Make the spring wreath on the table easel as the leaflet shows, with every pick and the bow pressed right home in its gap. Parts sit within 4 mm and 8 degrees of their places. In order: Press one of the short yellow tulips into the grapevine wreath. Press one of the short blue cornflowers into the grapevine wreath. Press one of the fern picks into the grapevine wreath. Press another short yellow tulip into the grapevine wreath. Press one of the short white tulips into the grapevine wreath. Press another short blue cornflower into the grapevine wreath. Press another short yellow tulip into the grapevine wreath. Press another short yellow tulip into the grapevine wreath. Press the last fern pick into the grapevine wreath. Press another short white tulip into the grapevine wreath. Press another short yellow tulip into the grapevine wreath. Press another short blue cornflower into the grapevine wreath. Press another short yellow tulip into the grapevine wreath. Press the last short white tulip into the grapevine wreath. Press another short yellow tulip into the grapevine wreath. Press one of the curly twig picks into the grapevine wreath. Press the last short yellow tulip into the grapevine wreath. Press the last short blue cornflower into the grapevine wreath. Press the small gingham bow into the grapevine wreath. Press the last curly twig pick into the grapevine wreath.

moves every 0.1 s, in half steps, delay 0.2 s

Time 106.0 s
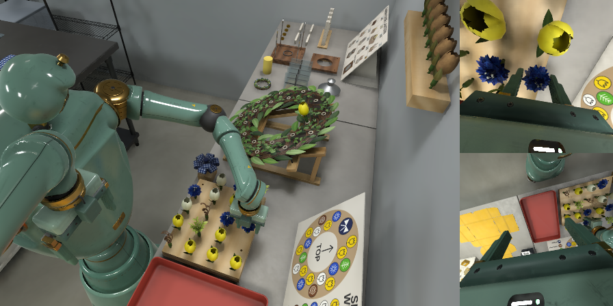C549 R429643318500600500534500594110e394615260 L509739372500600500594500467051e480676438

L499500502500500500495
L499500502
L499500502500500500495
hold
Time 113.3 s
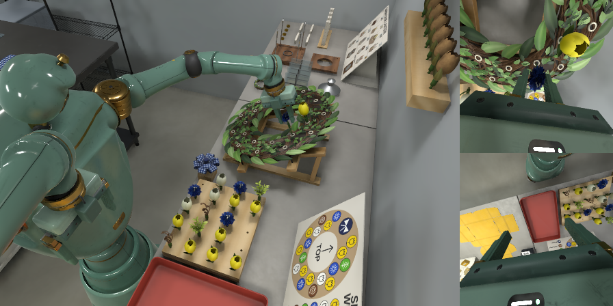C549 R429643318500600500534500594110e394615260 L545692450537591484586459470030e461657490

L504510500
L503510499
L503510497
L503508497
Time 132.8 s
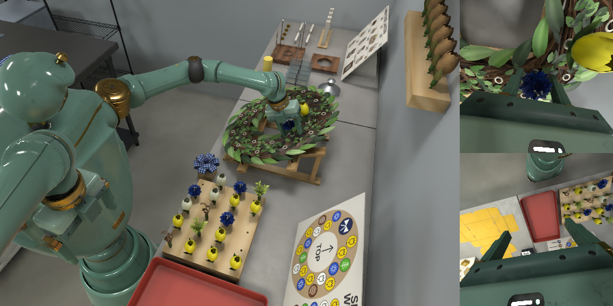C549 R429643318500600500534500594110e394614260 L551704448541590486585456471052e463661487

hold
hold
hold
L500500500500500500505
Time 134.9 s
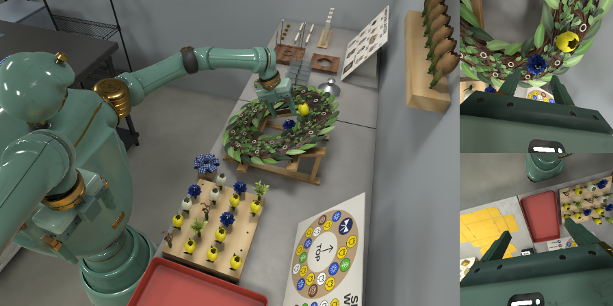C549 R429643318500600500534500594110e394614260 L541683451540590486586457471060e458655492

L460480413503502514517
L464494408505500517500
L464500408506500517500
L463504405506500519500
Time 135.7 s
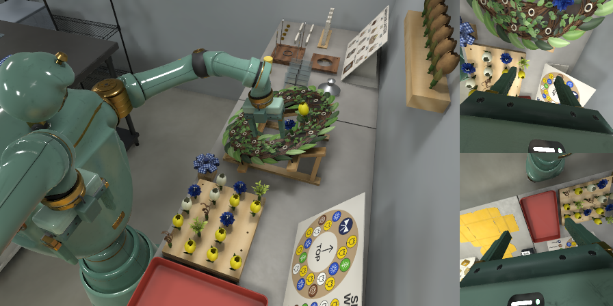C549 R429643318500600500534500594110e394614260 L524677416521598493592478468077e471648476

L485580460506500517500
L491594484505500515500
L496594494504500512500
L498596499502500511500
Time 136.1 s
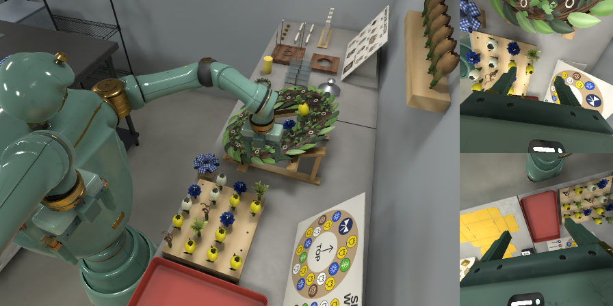C549 R429643318500600500534500594110e394614260 L520690404508600498594492467077e477650465

L498594499501500509500
L498588499
L500578500
L499566502500502500500
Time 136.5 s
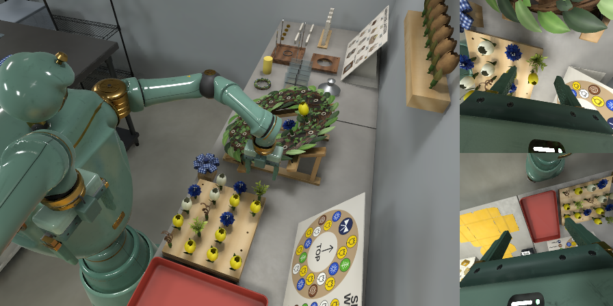C549 R429643318500600500534500594110e394614260 L520710404500600500595500467077e478660463

L499556502
L498548499
L498542499
L499538502
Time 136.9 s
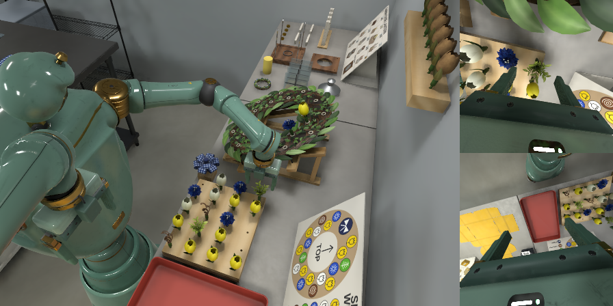C549 R429643318500600500534500594110e394614260 L520724404499600500594501467077e477667462

L501534503
L500526500
L501516498
L500508500
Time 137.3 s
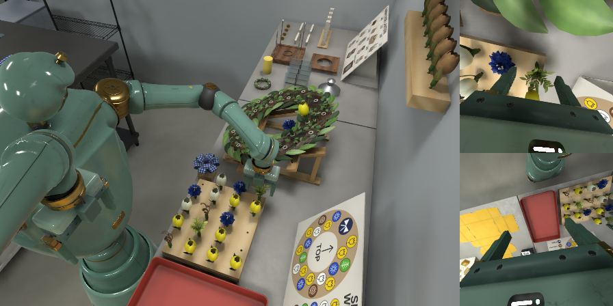C549 R429643318500600500534500594110e394614260 L520732404499600500594500467077e476672461

L500502500
hold
hold
L500498500500500500497
hold
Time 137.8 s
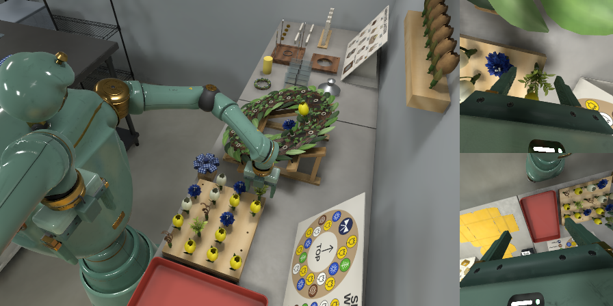C549 R429643318500600500534500594110e394614260 L520733404500600500594500467077e476673461

L499498502500500500497
hold
L498500499500500500497
L498500499
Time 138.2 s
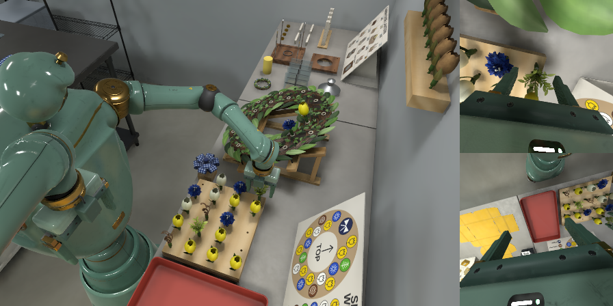C549 R429643318500600500534500594110e394614260 L521733404500600500594500467071e476673461

L500500500500500500497
hold
L500498500501500498497
hold
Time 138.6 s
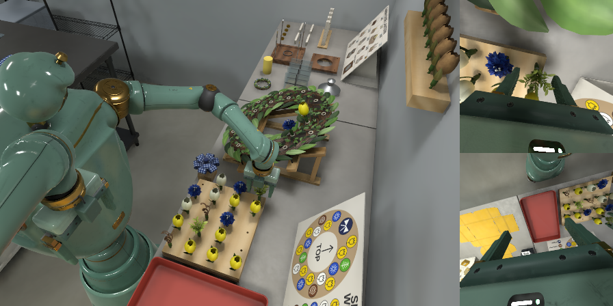C549 R429643318500600500534500594110e394614260 L521733404499600500594500467065e476673461

L498498499500500500497
hold
L500500500
hold
hold
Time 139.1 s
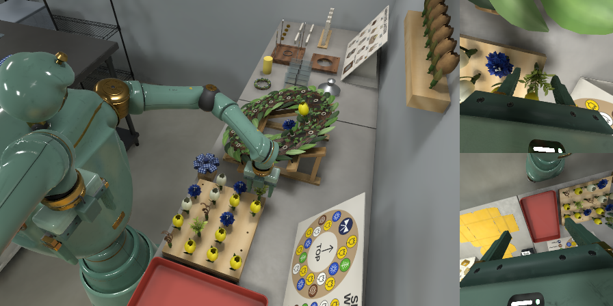C549 R429643318500600500534500594110e394614260 L521733404500600500594500467062e476673461

hold
hold
hold
L498498499500500500495
hold
hold
L499500502
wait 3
L500492500
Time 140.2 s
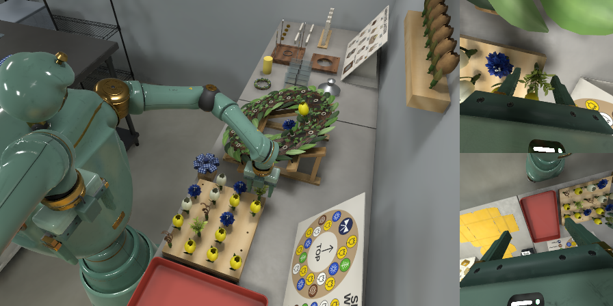C549 R429643318500600500534500594110e394614260 L520733404500600500594500467062e476673461

L500482500
L500472500
L499468502
L499460502
L498454499
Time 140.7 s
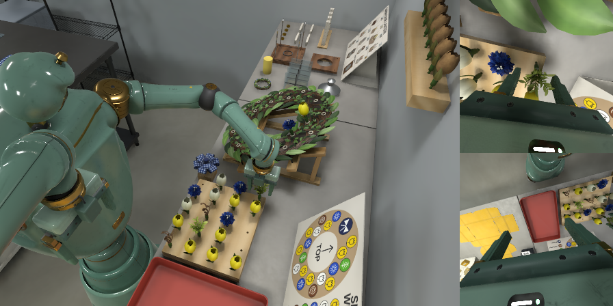C549 R429643318500600500534500594110e394614260 L521730404500600500594500467062e476671461

L498440499
L498428499
L499416502
L499408502
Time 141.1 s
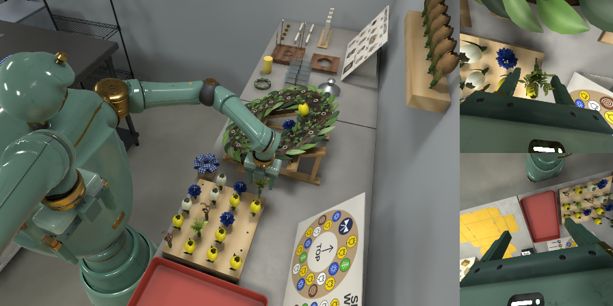C549 R429643318500600500534500594110e394614260 L521721404500600500594500467062e477667462

L499404502500500500500
L498406499501500498500
L496404500500500496500
L493406502498500493500
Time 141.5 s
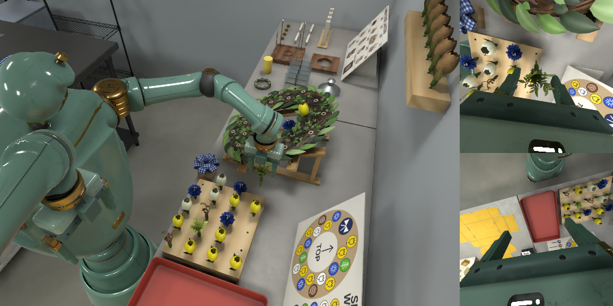C549 R429643318500600500534500594110e394614260 L521702404500600500594500467062e478657463

L490404503496500492500
L490404503497500490500
L492406505495500490500
L496408511496500488500
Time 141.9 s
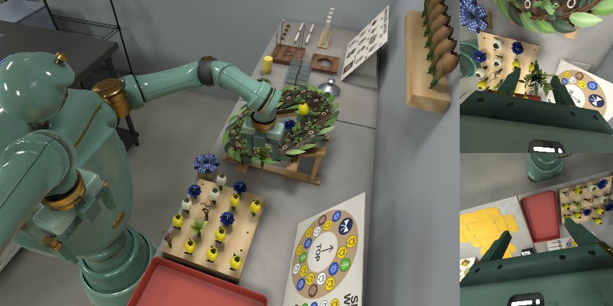C549 R429643318500600500534500594110e394614260 L519683404505600498594495467062e477646464

L502414524494500487500
L510420536495500485500
L524436551495500485500
L532448563495500485500
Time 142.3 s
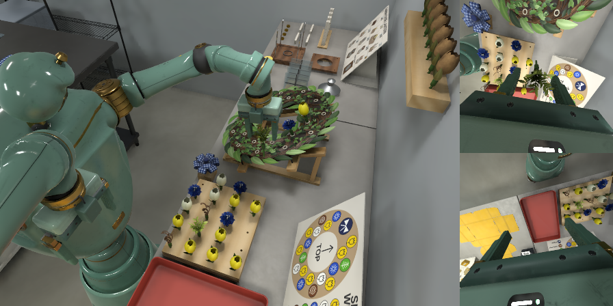C549 R429643318500600500534500594110e394614260 L519664407514599495593486467062e475637466

L539468574495498485500
L544482578497500486500
L545492581497500486500
L545496579497500486500
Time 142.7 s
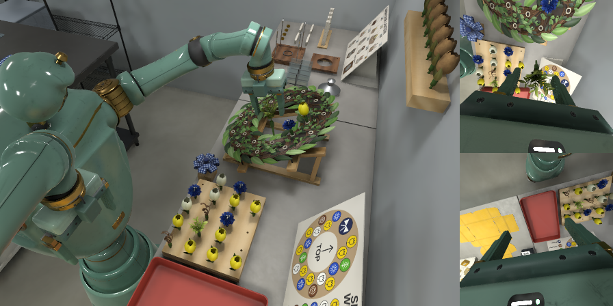C549 R429643318500600500534500594110e394614260 L525653419524597491591475468062e471635473

L547496579496498488500
L548498578496498488500
L554508573497500490500
L557524564499500491500
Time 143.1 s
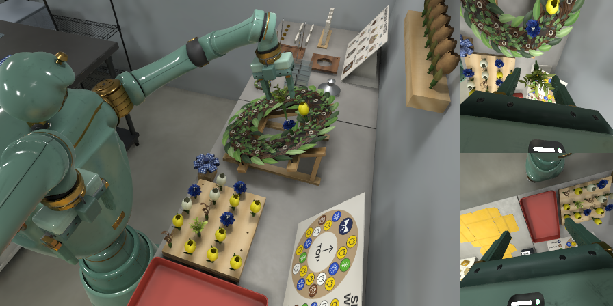C549 R429643318500600500534500594110e394614260 L535651436532594488589466469062e468640479

L556542544
L552558526500500496500
L542562507
L533562497
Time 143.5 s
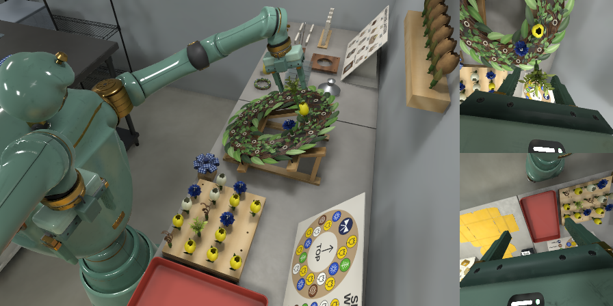C549 R429643318500600500534500594110e394614260 L546656449537592486587461470062e468644479

L522554493
L516548491
L514538492
L511534493
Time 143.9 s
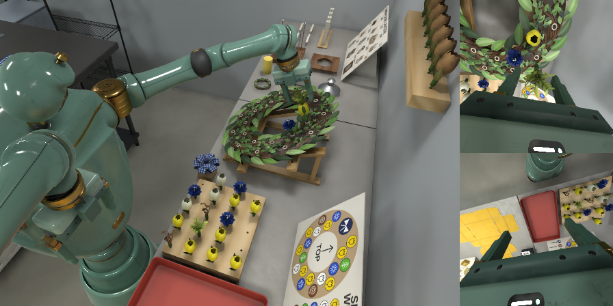C549 R429643318500600500534500594110e394614260 L553669450538592486587460470062e470649478

L508526495
L505516498
hold
hold
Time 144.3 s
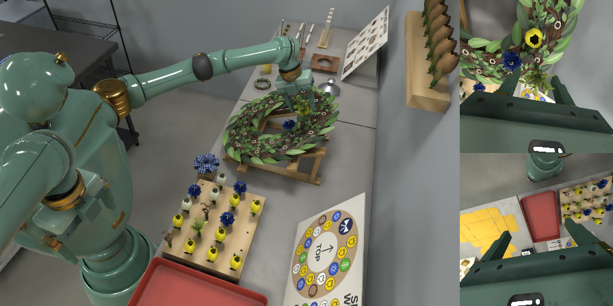C549 R429643318500600500534500594110e394614260 L556676449538592486586460470062e471653477

L498500499
hold
hold
hold
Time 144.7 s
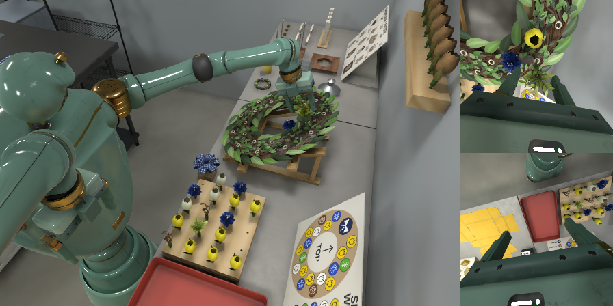C549 R429643318500600500534500594110e394614260 L556677449538592486586460470062e471653477

L500498500501500498500
L501500498499500497500
L501502496497500497500
L500502496498500495500
L499504497
